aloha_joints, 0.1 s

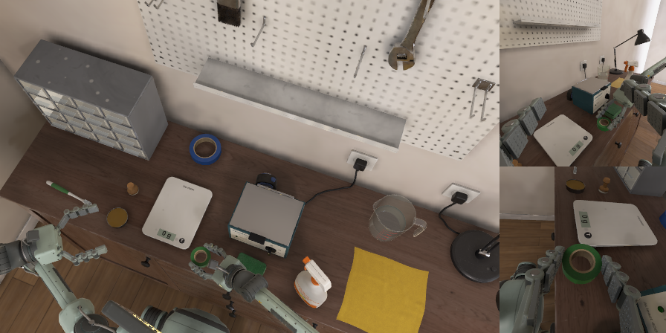R joints -29 133 48 137 -42 18 -18, 399 23 70, 22 78 -59, 96 -27 0, 60. L joints 55 60 33 129 -66 86 33, 329 244 332, 66 -74 -7, -72 -66 20, 116. Torso joints 208. Camera 142 -235 1442, 39 15 -91, 36 -93 0
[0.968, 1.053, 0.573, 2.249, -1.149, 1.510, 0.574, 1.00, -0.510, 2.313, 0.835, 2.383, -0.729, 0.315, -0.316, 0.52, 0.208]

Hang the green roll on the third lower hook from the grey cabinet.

[0.949, 1.034, 0.595, 2.264, -1.155, 1.521, 0.575, 1.00, -0.515, 2.318, 0.821, 2.389, -0.735, 0.297, -0.322, 0.40, 0.233]
